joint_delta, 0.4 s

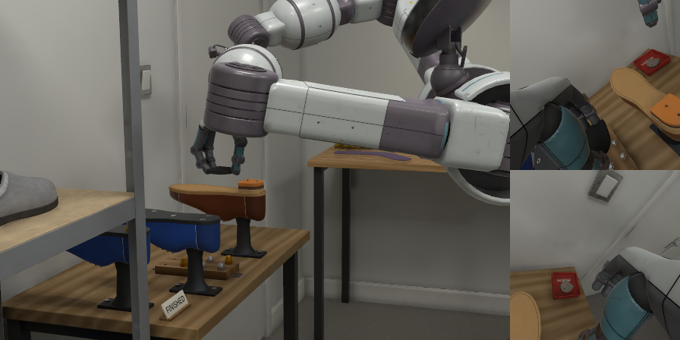R joints 14 128 22 113 85 -79 100, 682 -462 334, 0 1 -100, 52 -86 -1, 70, tips 21 12 153, 30 103 154, 6 103 154. L joints 134 15 -87 109 66 -79 72, 654 -210 256, -1 0 -100, -91 42 1, 48, tips 21 -23 153, 31 -91 155, 7 -92 154. Torso joints 329. Base. Camera 410 1650 567, 9 -98 -17, -100 -9 -1

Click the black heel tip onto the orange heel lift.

R501497499451501505451501t500500500i500500500m500500500 L510366492445479424643485t506446479i498536488m499521493 B500500500
